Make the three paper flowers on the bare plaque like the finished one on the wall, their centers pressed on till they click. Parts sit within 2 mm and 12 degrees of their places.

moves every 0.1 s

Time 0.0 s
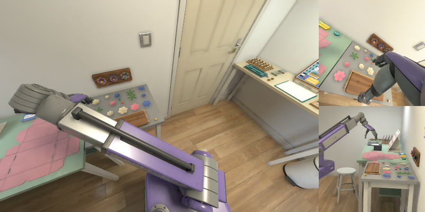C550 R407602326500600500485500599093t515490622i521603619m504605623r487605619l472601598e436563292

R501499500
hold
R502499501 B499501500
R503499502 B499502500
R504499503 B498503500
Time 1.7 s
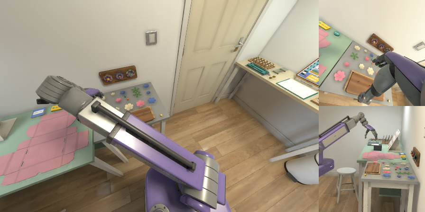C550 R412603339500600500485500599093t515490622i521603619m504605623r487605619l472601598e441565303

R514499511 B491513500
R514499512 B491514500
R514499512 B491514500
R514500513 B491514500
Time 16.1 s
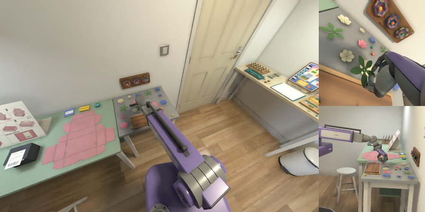C551 R467688392511599494482508598000t517533604i519559604m506536584r491531576l482532569e484633350

R482500452498488498500
R486500461498489498500
R490499472498492499500
R494499485498496499500
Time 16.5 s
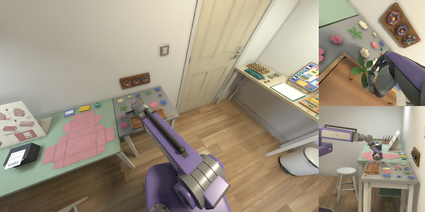C551 R462688379514599494470510595000t518533604i519559604m506536584r491531576l482532569e482632337

R498499493499498500500
hold
R501500500
hold
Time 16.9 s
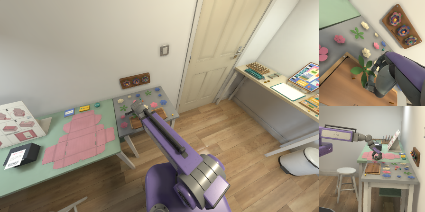C551 R461688378514599494469510594000t518533604i519559604m506536584r491531576l482532569e482632336

hold
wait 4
R501500500500498500500
R500499500500495500500
R500499499500491500500
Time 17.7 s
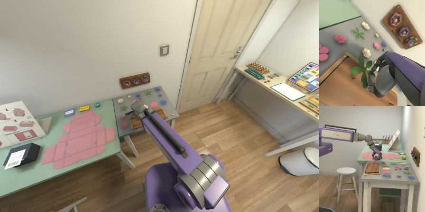C551 R461688378514599494467511594000t517533604i519559604m506536584r491531576l482532569e482632336

R499499499500487500500
R498499499500483500500
R497499499500481500500
R496499498500480501500
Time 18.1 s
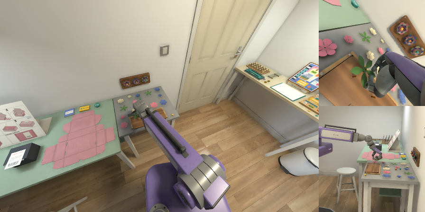C551 R460688378516599497447511584000t517533604i519559604m506536584r491531576l482532569e485632337

R495499498500480501500
R494499498500480500500
R493499498500480500500
R492499498500480500500
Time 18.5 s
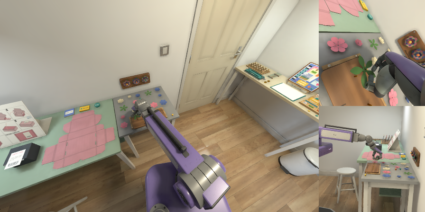C551 R457688377516599502426511567000t517533604i519559604m506536584r491531576l482532569e486632340

R492499498500480501500
R492500498500480501500
R493500497500480500500
R494499498500480500500
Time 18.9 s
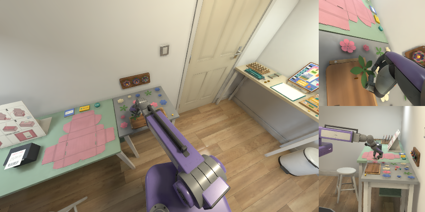C551 R454688376515599506411510544000t518533604i519559604m506536584r491531576l482532569e486632343

R495499498499480500500
R496499498499480501500
R496499498500480501500
R497499499500482500500
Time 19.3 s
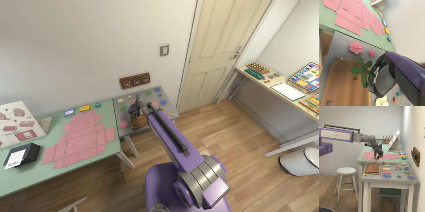C551 R451688376512599510402510519000t518533604i519559604m506536584r491531576l482532569e486632348

R498500499500484500500
R499500499500488500500
R501499499500492500500
R501499500499496500500
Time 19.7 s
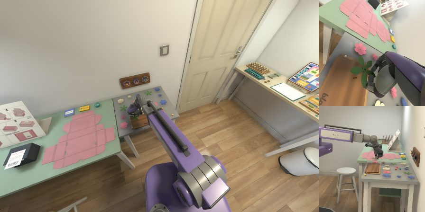C551 R451688376511599512401511501000t518533604i519559604m506536584r491531576l482532569e486632352

R501499500
hold
hold
R509502500502503503500
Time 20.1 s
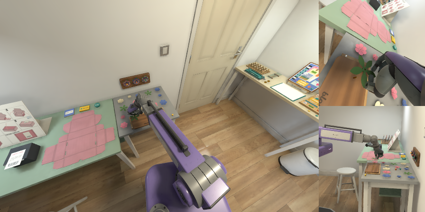C551 R451688376510599511401511500000t518533604i519559604m506536584r491531576l482532569e486632352

R517506501504505505500
R518508501506507506500
R513508501506507506500
R506507499
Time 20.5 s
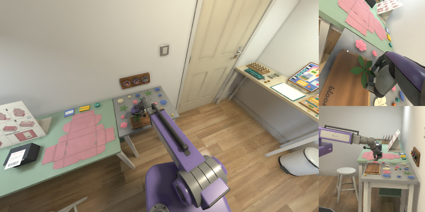C551 R456691376504598517400503508000t517533604i519559604m506536584r491531576l482532569e493636347

R503508499
R501507500
R501507500
R501506500
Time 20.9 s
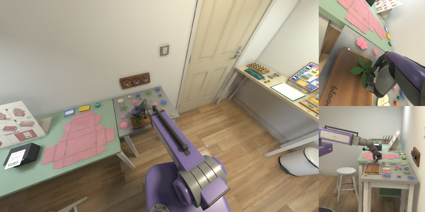C551 R456694376504598518400502509000t517533604i519559604m506536584r491531576l482532569e494639347

R501505500
R501503500
hold
hold
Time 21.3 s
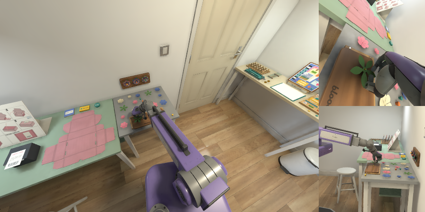C551 R456696376504598518400502509000t518533604i519559604m506536584r491531576l482532569e494640347

hold
R501502499
R501505499
R501506499
R501506500
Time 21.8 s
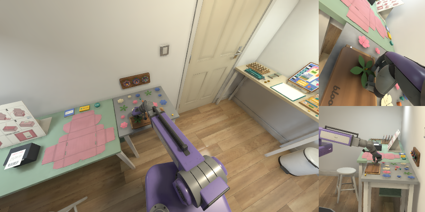C551 R456698376504598518400502509000t518533604i519559604m506536584r491531576l482532569e494642347

R501504500i500501500m500500501
R501502500i499503500m500500502r500500501l500500501
R501500500495500501500i499504501m500501502l500501502
R501500501490500502500m500501502
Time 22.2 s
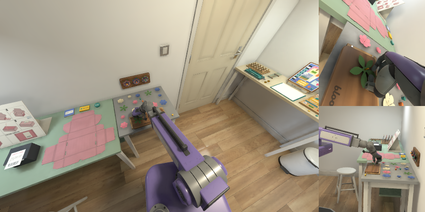C551 R456699376504598517400502509000t518533604i519561604m506536586r491531577l482532569e494643348

R502499503487500503500
R502500504488500503500
R501500505492500502500
R501499507
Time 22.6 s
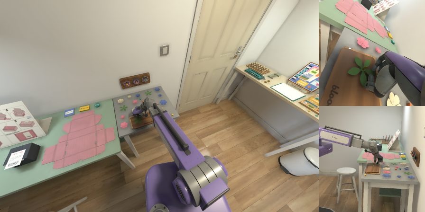C551 R456700377500600502400500509002t518533604i518563605m506537587r491531578l482532570e495644356

R501498508
R501496508
R501492505
R500488502t500498500i500501500
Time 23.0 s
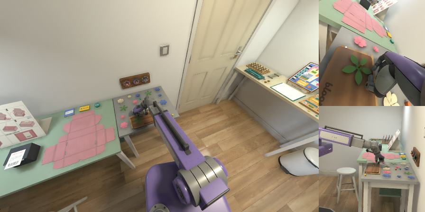C551 R456699380500600500400500509002t518533604i518563605m506537587r491531578l482532570e495643359

R497483503t500495500i499505500
R492481506t500494500i499506500
R482485515500498500500
R472490523500497500500
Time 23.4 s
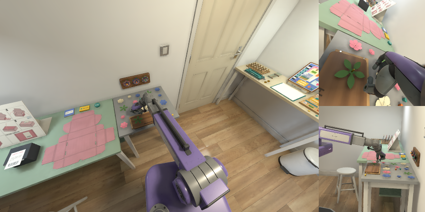C551 R453692383500600500400500508010t518527604i517568605m506537587r491531578l482532570e492638362

R463495530500497500500
R460497533500497500500
R458499534500497500500
R459500533500497501500
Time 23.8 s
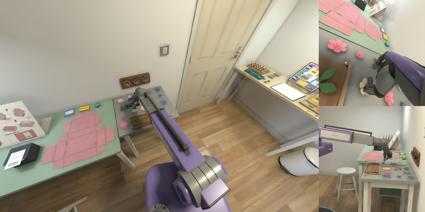C551 R437691396501600500400501504011t518527604i517569605m506537587r491531578l482532570e477637376

R458502533501497501500
R459505532501498501500
R464510528501498501500
R471515523500497501500
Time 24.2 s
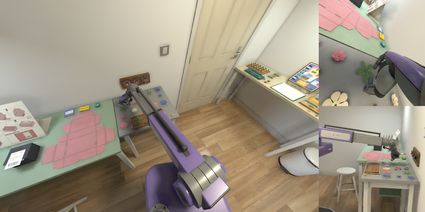C551 R421694408500600500400501500011t518527604i517569605m506537587r491531578l482532570e462640390

R482516515
R492513507501498500500
R499507501501499500500
hold
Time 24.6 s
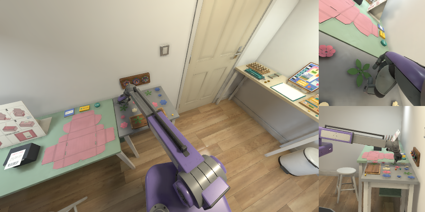C551 R416699412501600500400501497011t518527604i517569605m506537587r491531578l482532570e457645395

hold
hold
hold
R501502500
R501505500
